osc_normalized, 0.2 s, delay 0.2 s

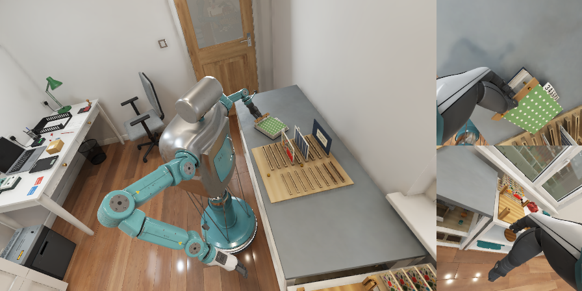R 322 -467 163, 0 0 -100, 100 0 0, 96, tips 15 -12 123, 21 106 124, 4 106 125. L 167 605 69, 80 -53 -28, 19 -22 96, 3, tips 16 -38 124, 21 -56 126, 4 -55 126. Base. Camera 549 -661 1076, -40 61 -68, 91 37 -20

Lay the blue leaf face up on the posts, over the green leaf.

[0.000, 0.000, 0.000, 0.000, 0.000, 0.000, -1.00, 0.000, 0.000, 0.000, 0.000, 0.000, 0.000, 0.000, 0.000, 0.000, -0.041, 0.030, 0.012, 0.015, 0.005, -0.002, 0.76, 0.000, 0.008, 0.000, 0.000, -0.010, 0.000, 0.000, -0.021, -0.001, 0.000, 0.000, 0.000]
